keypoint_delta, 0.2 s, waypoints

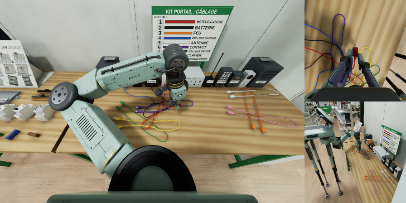R 118 396 308, 21 98 5, 24 0 -97, 14. Base. Head 0 50. Camera 510, 0 77 64, 100 0 0

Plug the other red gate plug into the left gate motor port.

R454499516496501492495501520 B500500500
